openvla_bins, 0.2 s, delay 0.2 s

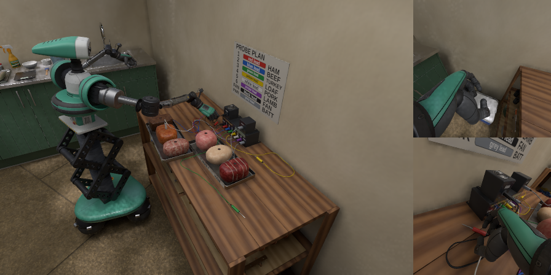R 43 -130 1686, 25 62 75, 86 21 -46, 11, tips 17 29 107, 18 66 108, 6 43 74, -10 40 66, -21 39 60. L -575 -555 1946, 54 80 25, -39 50 -77, 11, tips 18 -29 106, 17 -66 108, 6 -44 74, -10 -40 66, -22 -40 59. Base. Camera 905, 0 -82 -57

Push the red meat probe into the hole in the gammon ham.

128 128 128 128 128 128 30 128 128 128 128 128 128 128 128 128 128 128 128 128 128 128 128 128 128 128 128 128 30 128 128 128 128 128 128 128 128 128 128 128 128 128 128 128 128 128 128
